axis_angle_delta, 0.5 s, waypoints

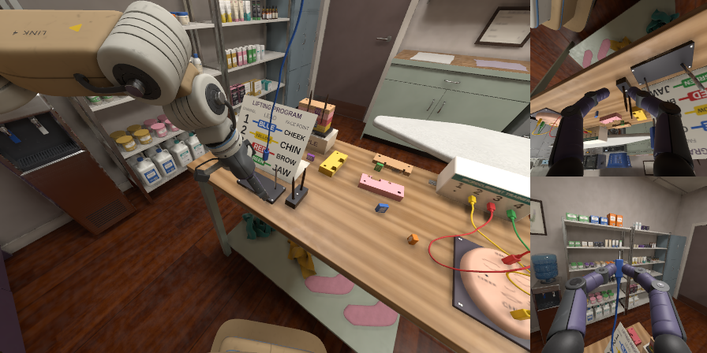R 459 9 736, 82 54 20, 55 -83 1, 6, tips 0 -11 146, 0 12 146. L 404 68 142, 23 -33 -92, 83 56 1, 27, tips 0 22 146, 0 -21 147. Base. Camera 113 12 459, 72 10 -69, 14 -99 0

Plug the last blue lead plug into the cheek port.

right position: 0.0 0.0 0.0; gripper: 0.0; thumb: 0.0 1.3 -0.6; index: 0.0 -1.9 -0.9
left position: 0.4 -0.6 -0.5; rotation: 0.53 0.85 0.02 0.7; gripper: 2.7; index: 0.0 -0.1 0.0
